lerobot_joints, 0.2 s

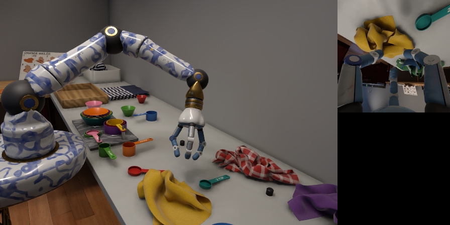R joints -13 56 -54 83 15 67 28, 482 -261 128, -35 -35 -87, 47 -87 16, 49, tips 0 -33 146, 28 16 146, -28 16 146. Torso joints 579. Base. Camera 61 -806 503, 50 80 -33, 85 -52 4
{"j1.pos": -13.3, "j2.pos": 55.9, "j3.pos": -54.0, "j4.pos": 83.4, "j5.pos": 15.3, "j6.pos": 66.7, "j7.pos": 28.0, "grip.pos": 34, "thumb_x.pos": 0.0, "thumb_y.pos": -32.8, "thumb_z.pos": 146.2, "index_x.pos": 28.2, "index_y.pos": 15.9, "index_z.pos": 146.3, "middle_x.pos": -27.8, "middle_y.pos": 16.1, "middle_z.pos": 146.3, "t1.pos": 579.1, "forward.pos": 0.0, "left.pos": 0.0, "turn_left.pos": 0.0}

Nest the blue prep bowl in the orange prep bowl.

{"j1.pos": -5.8, "j2.pos": 61.4, "j3.pos": -54.6, "j4.pos": 74.0, "j5.pos": 15.5, "j6.pos": 68.4, "j7.pos": 30.8, "grip.pos": 34, "thumb_x.pos": 0.0, "thumb_y.pos": -32.5, "thumb_z.pos": 146.3, "index_x.pos": 28.2, "index_y.pos": 16.0, "index_z.pos": 146.2, "middle_x.pos": -27.8, "middle_y.pos": 16.3, "middle_z.pos": 146.2, "t1.pos": 579.0, "forward.pos": 0.0, "left.pos": 0.1, "turn_left.pos": 0.0}
